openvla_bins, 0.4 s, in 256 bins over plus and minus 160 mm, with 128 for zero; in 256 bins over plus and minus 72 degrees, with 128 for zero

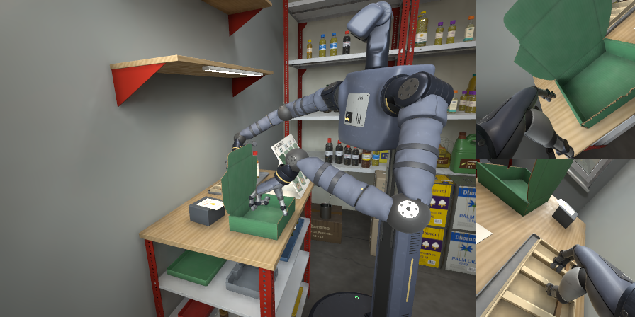R -9 96 1472, 6 97 24, -42 24 -88, 30, tips 15 25 124, 24 70 125, 6 69 125, -10 40 66, -21 39 60. L 110 180 905, 5 97 25, 86 8 -50, 96, tips 15 12 123, 24 -105 124, 6 -106 125, -10 -40 66, -21 -39 60. Base. Camera 536, -5 -97 -25

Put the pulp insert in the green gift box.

128 137 131 128 128 128 79 128 128 128 128 128 128 128 128 128 128 128 128 128 128 128 138 124 111 128 128 128 255 128 128 128 128 128 128 128 128 128 128 128 128 128 128 128 128 128 128
